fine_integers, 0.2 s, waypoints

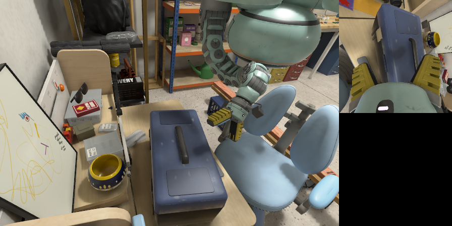R 48 418 238, 24 67 -70, 66 42 63, 85. Camera 41 879 649, 31 -71 -63, -90 -44 6
4818,41844,23807,-11681,-25966,-11866,8493

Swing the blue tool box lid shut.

done
